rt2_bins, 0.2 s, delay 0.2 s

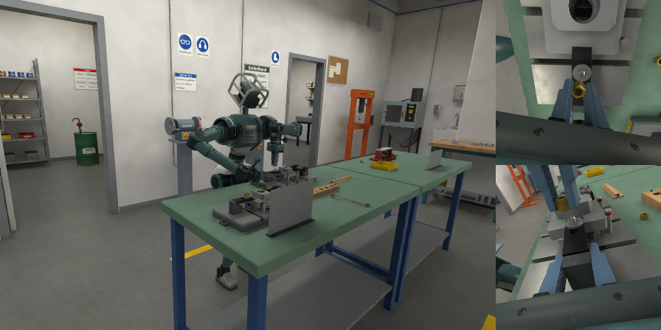R 406 -196 75, 11 97 -21, 99 -11 0, 30. L 407 -150 135, -1 0 -100, 95 -32 -1, 16. Base. Camera 1372 -1460 502, -65 73 -23, 74 67 3

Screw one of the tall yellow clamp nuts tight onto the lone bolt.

0 128 128 128 128 128 128 255 128 128 128 128 128 128 255 128 128 128
